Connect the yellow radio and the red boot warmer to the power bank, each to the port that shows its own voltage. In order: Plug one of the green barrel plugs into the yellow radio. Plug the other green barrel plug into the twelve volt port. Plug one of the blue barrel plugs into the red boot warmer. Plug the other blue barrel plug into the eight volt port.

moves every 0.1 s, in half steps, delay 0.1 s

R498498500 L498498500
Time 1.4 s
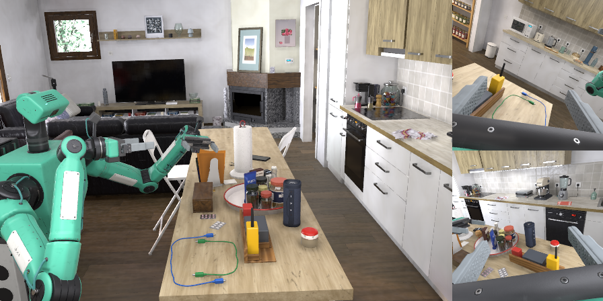C515 R438575557583508555556490417110e388648476 L474607654532507405407482467110e397668736

R498496500 L498496500
R496490499e500494502 L496490499e502492498
R496480499e500486502 L496480499e502482498
R496470499e498476502 L496470499e500472498
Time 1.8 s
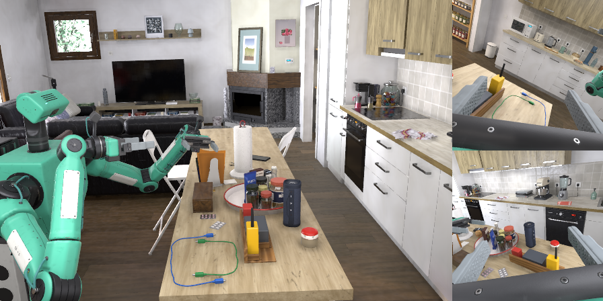C515 R438574557583508555556491417110e388647476 L474606654532507405407482467110e397668736

R496464499e498468500 L496464499e503466496
R496458499e500460500 L498456500e503460496
R498450500e504454503 L498450500e507454497
R498444500e506450503 L498444500e506450499
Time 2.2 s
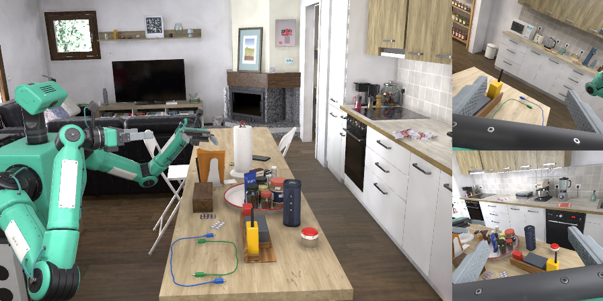C515 R438566557583508555556491417110e388640476 L474597654532507405407482467110e397661736

R496448501e504452503 L498448500e504452499
R496452501e502456502 L496450499e504454499
R498454500e500458502 L496454499e502456498
R498454498e500460500 L498454500e502458498
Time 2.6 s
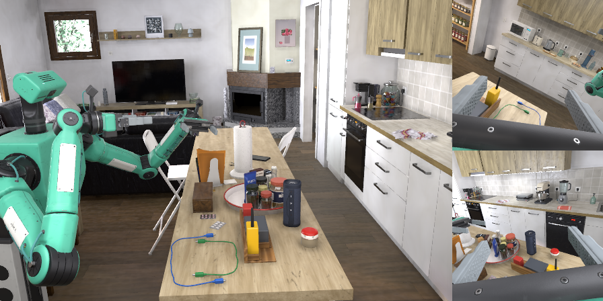C515 R438555557583508555556491417110e389629476 L474587654532507405407482467110e397650736

R496456499e500462500 L498456500e503458496
R496456499e500462502 L496456499e503458496
R496454499e500460502 L496454499e502456498
R498456500e498460500 L498456500e502456498
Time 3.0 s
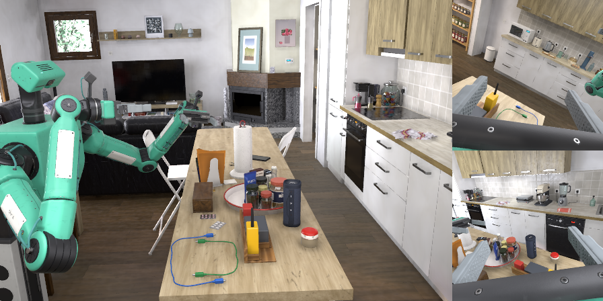C515 R438546557583508555556491417110e389620476 L474578654532507405407482467110e397641736

R498456500e500460500 L498456500e503458496
R498456500e500460502 L498456500e503458496
R496454499e500460502 L496452499e503456496
R496454499e500458502 L496452499e502456498
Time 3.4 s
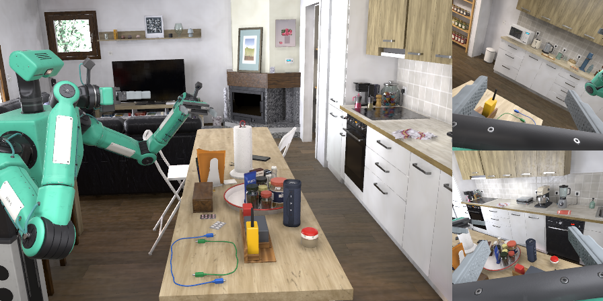C515 R438537557583508555556491417110e389611476 L474569654532507405407482467110e397632736

R496452499e502458502 L496452499e504456499
R496456499e500460500 L498456500e502458498
R496458499e500462502 L498456502e503458496
R498456500e500460502 L498456502e503458496
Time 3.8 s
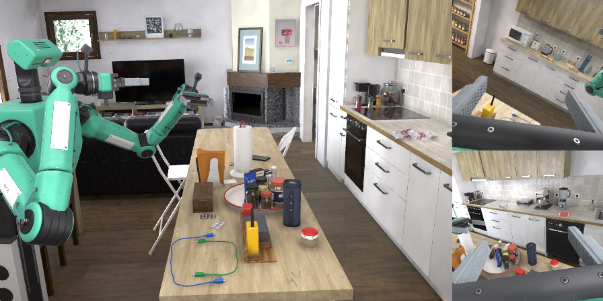C515 R438527557583508555556491417110e389601476 L474559654532507405407482467110e398623736

R496456499e500460502 L496458499e503458496
R496454499e500458500 L496456497e502456498
R496458499e498462502 L496456499e502458498
R498456500e500462502 L496454499e503458496
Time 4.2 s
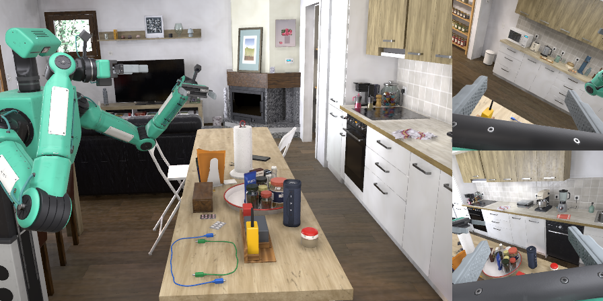C515 R438518557583508555556491417110e389592476 L474550654532507405407482467110e397614736

R496454499e500458502 L496454499e503456496
R496452501e500456502 L498452500e503454496
R496458501e498462502 L498458500e500458498
R496464499e494468501 L496464499e498462498
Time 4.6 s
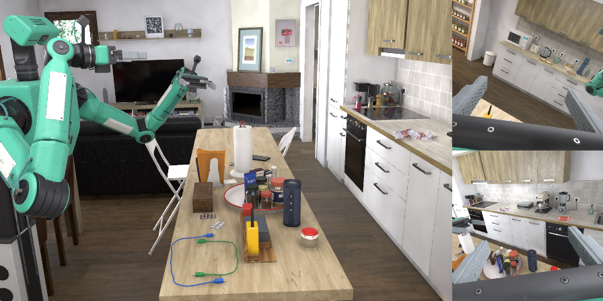C515 R438509557583508555556491417110e389583476 L474541654532507405407482467110e397604736

R496474499e494478499 L496474499e498472498
R496482499e498486502 L496480499e501482496
R498490500e500496500
Re502500502
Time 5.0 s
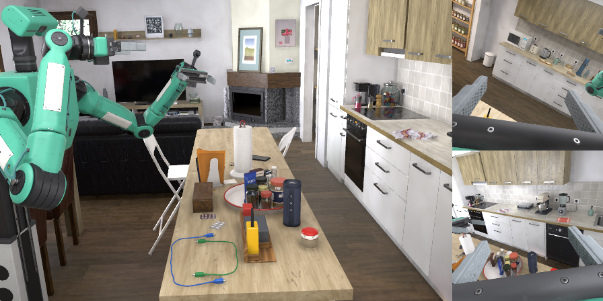C515 R438505557583508555556490417110e388578476 L474536654532507405407482467110e396598736

hold
hold
hold
hold
B504498506
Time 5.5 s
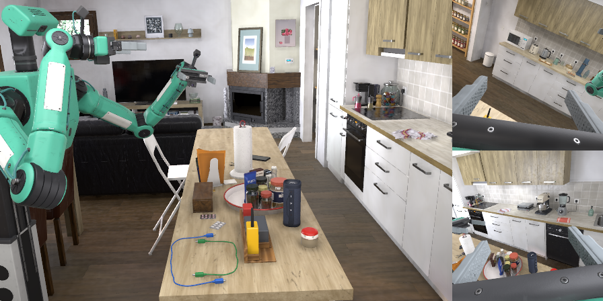C515 R438504557583508555556491417110e388577476 L474536654532507405407482467110e396598736

B511495518
B520491533
B528487547
B535484557
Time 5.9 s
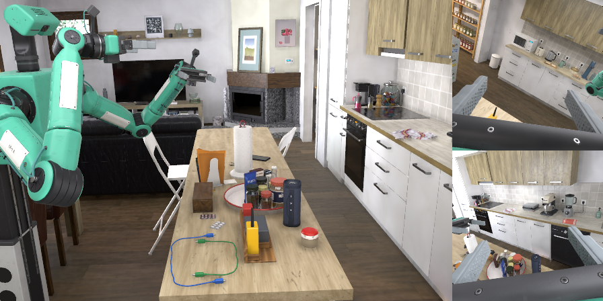C515 R446504562579508561561490421110e399577478 L475536662538507408410482461110e394598737

B541482566
B545481573
B546480576
B547480576
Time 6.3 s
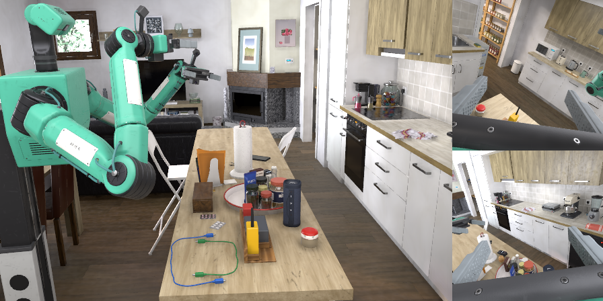C515 R472505580566508575575491435110e439577488 L481536683556507417419482444110e386598742

B545481573
B542483568
B536485559
B529487548
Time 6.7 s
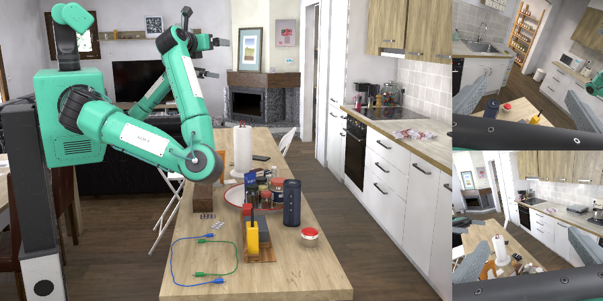C515 R493505605549508587587491452110e481577508 L481536708571507430432482429110e375598745

B521490536
B512494521
hold
hold
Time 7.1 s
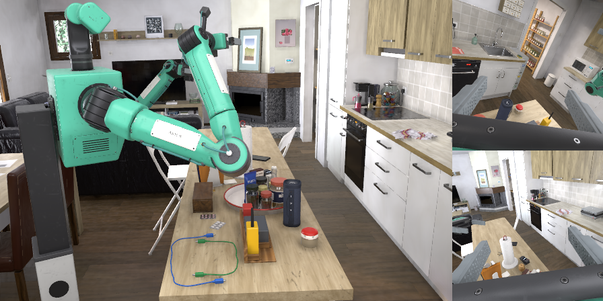C515 R500505617541508591591491460110e500577521 L478536718577507437439482423110e369598746

hold
hold
hold
hold
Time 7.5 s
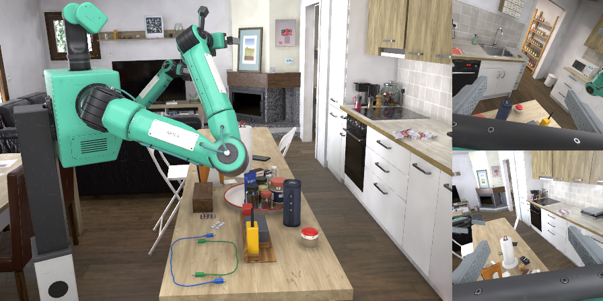C515 R499504616541508591591490460110e500577522 L478536718577507437439482423110e369598746

hold
hold
hold
hold
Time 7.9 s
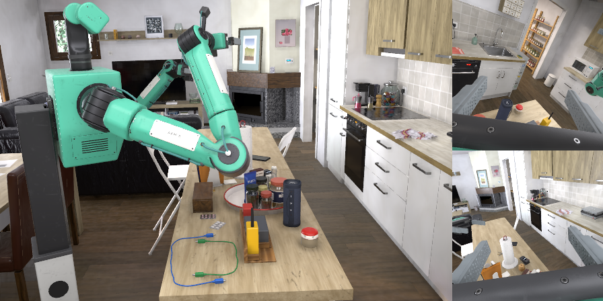C515 R499504616541508591591491460110e500577522 L478536718577507437439482423110e369598746

R500512498497500504496
R507532497495502509487
R511558494487504518500
R512582490482504526487
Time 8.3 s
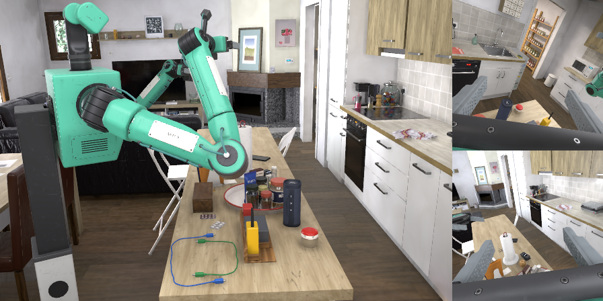C515 R500509616541512590591494459097e500578520 L478536718577507437439482423110e369598746

R512604486479506531500
R515620482475508535489
R514628476472510536500
R510626473473510534490
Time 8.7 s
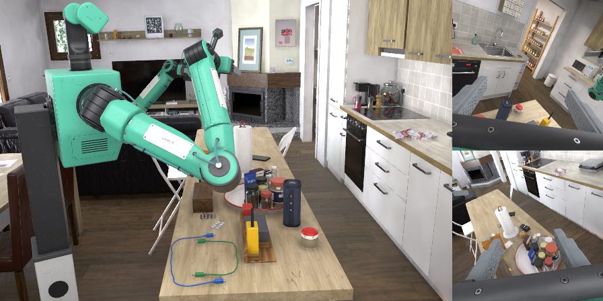C515 R504532613540536584589508455073e494584513 L478536718577507437439482423110e369598746

R505626470473510532500
R501626468473512532491e464526460
R496624463473512532500e461526462
R492622460471510532491
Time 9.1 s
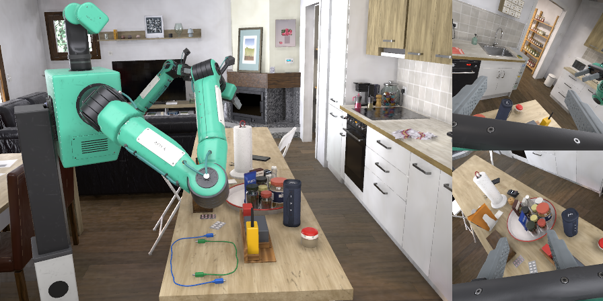C515 R505559607534560572581519445054e486590502 L478536718577507437439482423110e369598746

R491620456471510530500
R487618455471512528492
R483618453471512528500
R479616450471510528493
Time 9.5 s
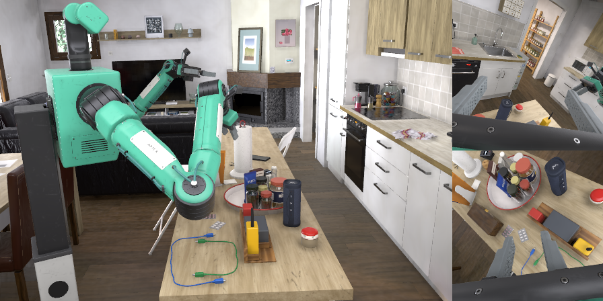C515 R503585598524580556572524435037e477593493 L478536718577507437439482423110e369598746

R478614448471510528500
R474612447471512528496
R472610447471514528500
R470610445471514528500
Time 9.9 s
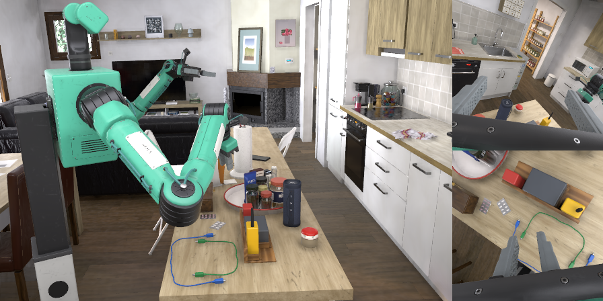C515 R498610587509593537561524424026e469594485 L478536718577507437439482423110e369598746

R470608445473516528500e470512483
R468606445475518529500e470516485
R466606444476518527500e472516488
R466606442476518527500
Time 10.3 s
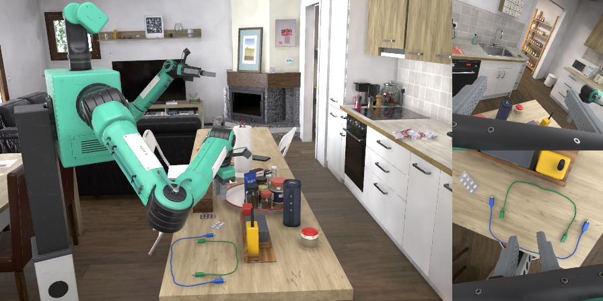C515 R491633576492598519547520414026e463595481 L478536718577507437439482423110e369598746

R468606443476520527500
R468604445478522527500
R466604444478522525500
R466602446478522525500
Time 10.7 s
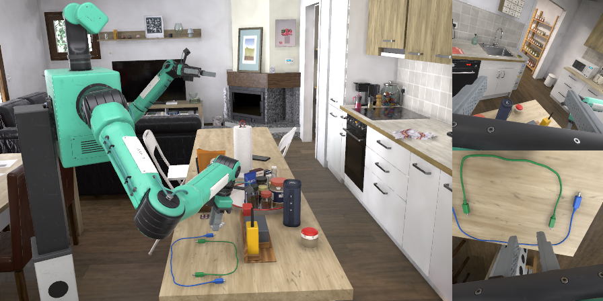C515 R485655564474597505530513405026e457598478 L478536718577507437439482423110e369598746

R469592449479520521500
R474576456481518517500
R480554469486514512500
R487532480493508507500
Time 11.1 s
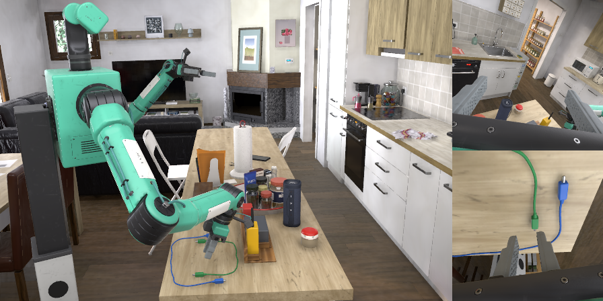C515 R479674554460592496515502401026e453602479 L478536718577507437439482423110e369598746

R492514489
hold
R498498500498500500500
hold
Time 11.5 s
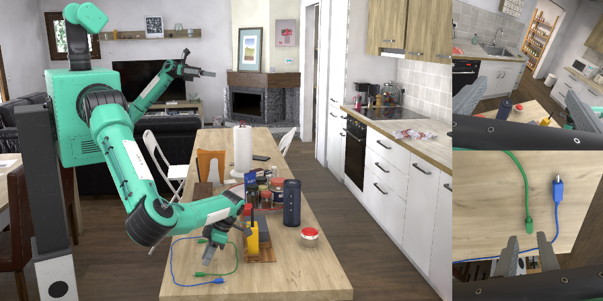C515 R477677552458591495513500401026e452603479 L478536718577507437439482423110e369598746

hold
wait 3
R496498497
hold
R498498500
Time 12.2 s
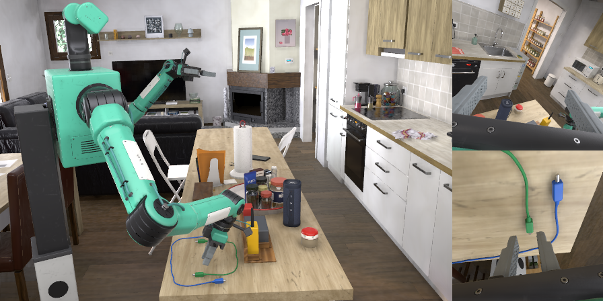C515 R477677552458591494513500401026e452603479 L478536718577507437439482423110e369598746

hold
R498498500
R494504497500502500500
R488516496502506500500
R483530495502510500500e480514499
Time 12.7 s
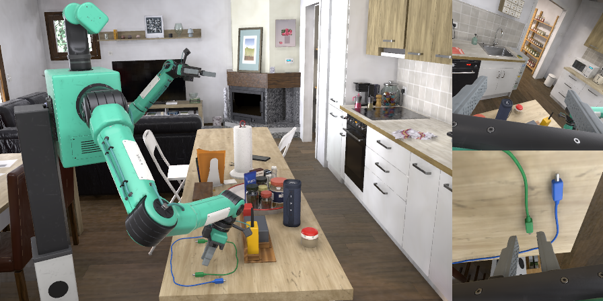C515 R477677552458591495511500401026e452603479 L478536718577507437439482423110e369598746

R479544493500514500500
R481546493500512500500
R488536496
R496520499
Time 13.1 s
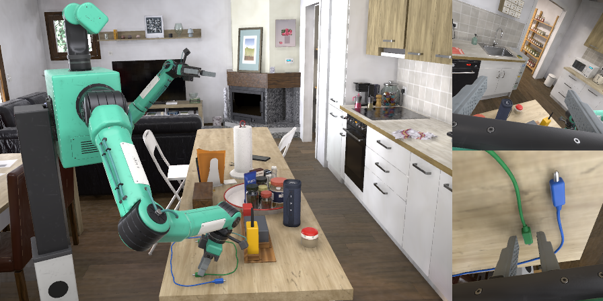C515 R473686551457590499503500400026e447606479 L478536718577507437439482423110e369598746

hold
hold
R498498500500500498474
hold
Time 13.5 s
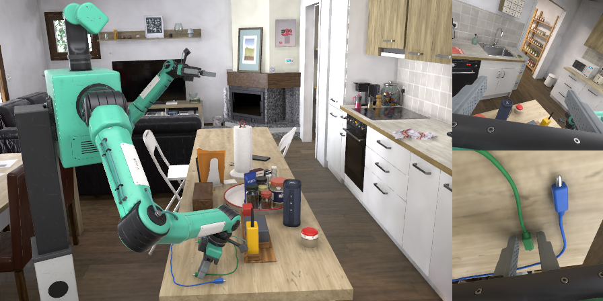C515 R473688551457591499503500400026e447607479 L478536718577507437439482423110e369598746

hold
hold
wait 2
R497490504
R497478508502498498500
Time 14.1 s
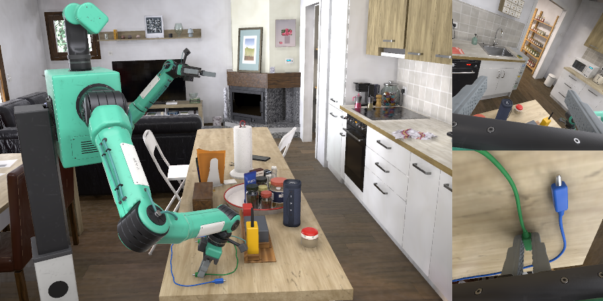C515 R473688551458591499503500400012e446607479 L478536718577507437439482423110e369598746

R497456520505494497500
R497438534509488493500
R498418552512482490500
R498406566514478486500
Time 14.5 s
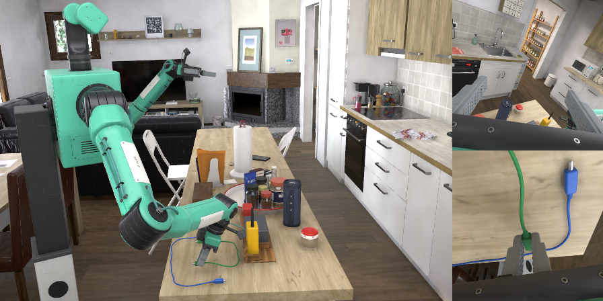C515 R473678556461592500509504401012e448605478 L478536718577507437439482423110e369598746

R503402575517478484500
R510408578516478486500
R526416581512476486500
R542424583510476485500
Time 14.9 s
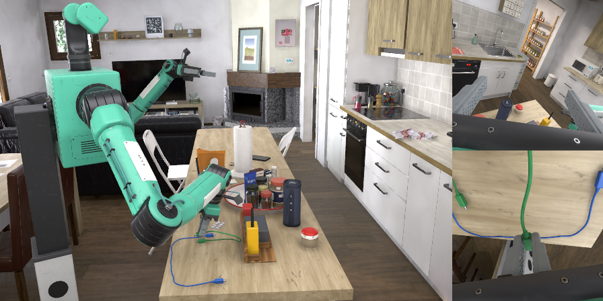C515 R475658572471596505527513405012e454605482 L478536718577507437439482423110e369598746

R556432585508476485500e571514580
R566438585508478485500e581498581
R577446577506480487500e586476574
R586458562503484490500e573476568
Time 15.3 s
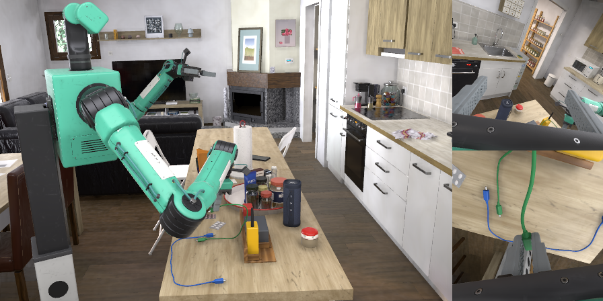C515 R488645590481598506544514411012e468608498 L478536718577507437439482423110e369598746

R597474541501488494500e558478559
R606488524e554468547
R616498510498498498500e550462542
R621506500496500499500
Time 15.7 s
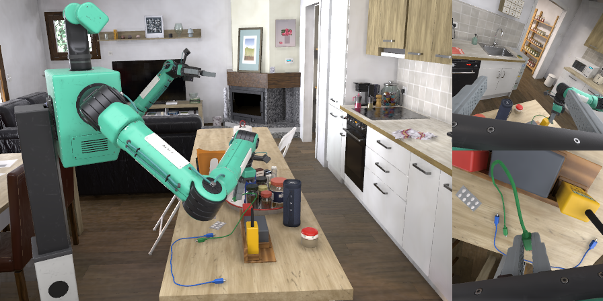C515 R510640598483598505551513415012e482602510 L478536718577507437439482423110e369598746

R613522491493502503500
R598538481489508506500
R582560468484514510500
R565576455482518511500
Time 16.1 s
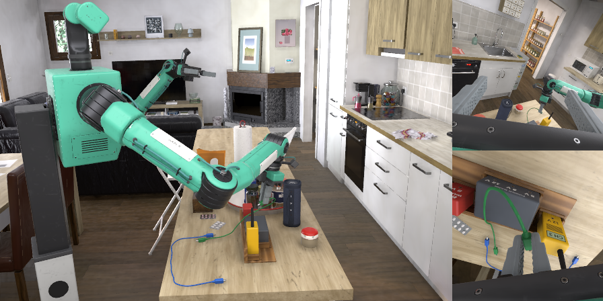C515 R533646596479598499547510412012e490597519 L478536718577507437439482423110e369598746

R544586448482524513500
R526592447482528513500
R503590452486532514500
R484584461490536513500
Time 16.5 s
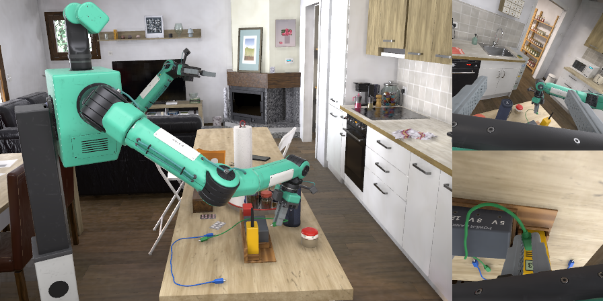C515 R542664586468594492530502405012e491599527 L478536718577507437439482423110e369598746

R472574469494536511500
R467562479498532510500
R472542486499524506500
R483526493500514502500
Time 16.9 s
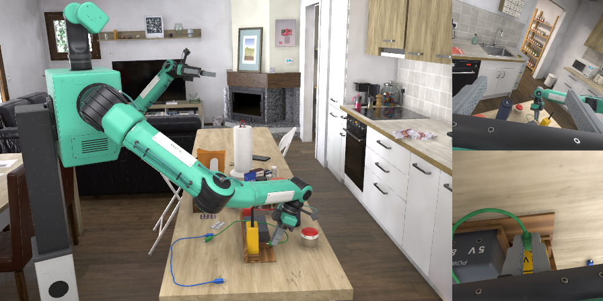C515 R536679580458591498506500400012e487605527 L478536718577507437439482423110e369598746

R492510497500506502500
hold
hold
hold
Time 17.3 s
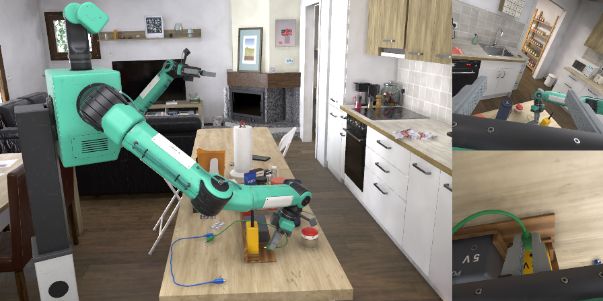C515 R535681580457590499502500400012e486606526 L478536718577507437439482423110e369598746

hold
hold
hold
R492500499
R486500500
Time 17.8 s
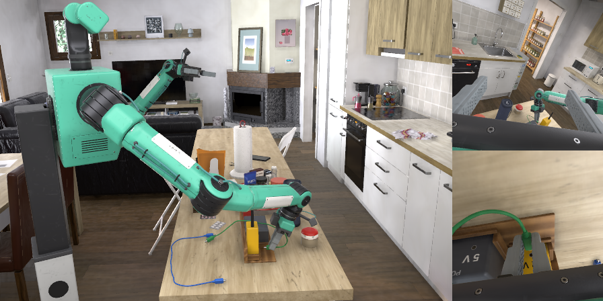C515 R535681580457590499502500400012e486606526 L478536718577507437439482423110e369598746

R478500499500502498500
R474500498
R474500498e487512490
R476498498
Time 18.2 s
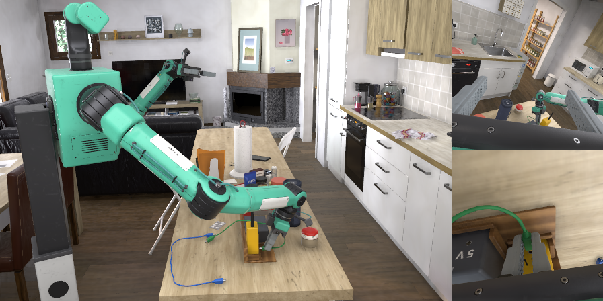C515 R531682580458591500501500400012e484607523 L478536718577507437439482423110e369598746

R478498499
R476500498
R472500498
R468500497
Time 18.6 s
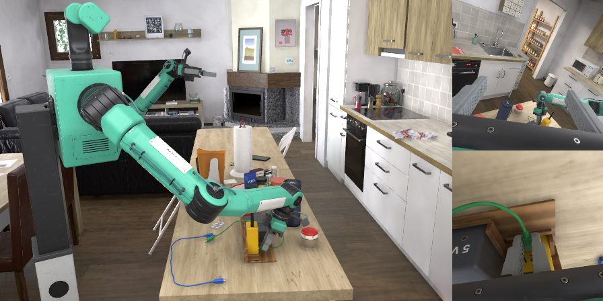C515 R528682580460591500501500400012e482608520 L479536718577507437439482423110e369598746

R472500498
R470500497
hold
hold
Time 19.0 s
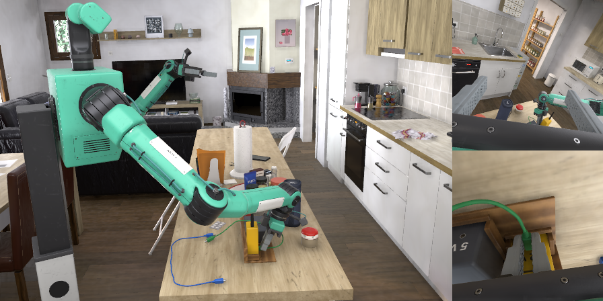C515 R528682580461592500501501400012e481609518 L479536718577507437439482423110e369598746

hold
R486500500499498508500
R498498500
R502498498
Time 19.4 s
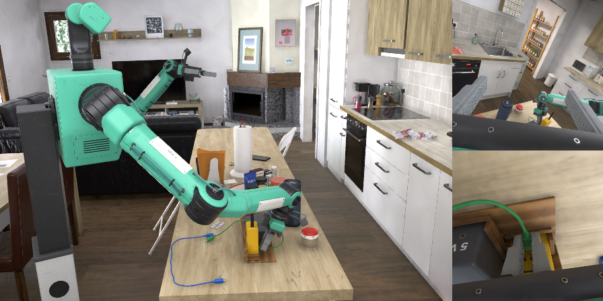C515 R528682580459591500501501400012e481609518 L478536717577507437439482423110e368598746

hold
hold
hold
hold
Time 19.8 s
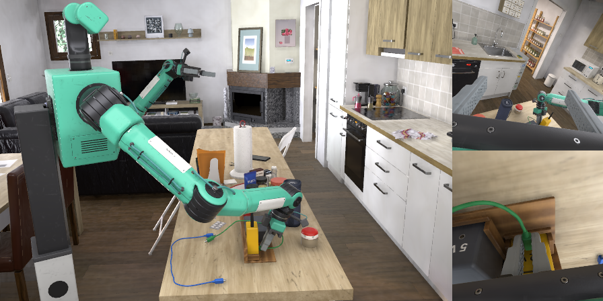C515 R528682580458591500501500400012e482608521 L478536718577507437439482423110e369598746

hold
hold
R488496500
R482496499
